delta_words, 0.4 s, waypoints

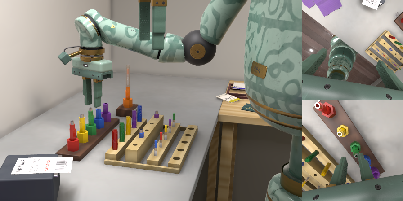R -158 324 1112, 0 100 0, -80 -1 60, 25. L 1 100 768, 0 100 0, -21 0 98, 110. Base. Camera 1238, 0 28 96, 100 -2 0

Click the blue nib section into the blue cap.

R right 75 up 7 near 50 cw 1 L right 1 tipaway 0 B500500500
